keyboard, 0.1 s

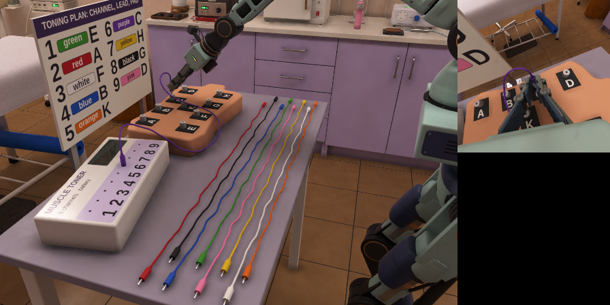R -176 430 1219, -63 71 31, 45 1 89, 10. Base. Camera 549, 0 49 87, 100 1 0

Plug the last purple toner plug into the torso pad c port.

> f4 x5
